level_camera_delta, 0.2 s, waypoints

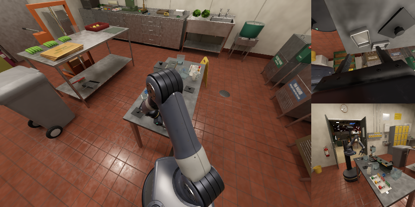R 84 678 387, 65 76 -4, 7 -1 100, 76. Base. Head 6 50. Camera 759, 0 77 64, 100 0 0

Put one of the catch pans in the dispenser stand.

R490520506500500500500
